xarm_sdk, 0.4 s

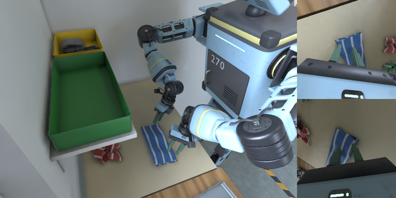R 377 -68 848, 37 -1 -93, -80 -51 -31, 33. L 382 129 847, 34 1 -94, 80 -54 28, 32. Base. Camera 669 521 1553, -29 -71 -65, -93 36 1
right.set_servo_cartesian([377.0, -67.6, 847.8, -161.5, -11.1, -61.0])
right.set_gripper_position(254)
left.set_servo_cartesian([381.6, 128.9, 847.4, 163.2, -10.9, 59.3])
left.set_gripper_position(250)
base.move(0.0, 0.0, 0.0)

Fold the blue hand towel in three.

right.set_servo_cartesian([385.7, -68.9, 849.1, -164.0, -16.0, -46.4])
left.set_servo_cartesian([389.0, 129.2, 848.3, 164.9, -15.3, 46.1])
base.move(0.0, -0.2, 0.0)
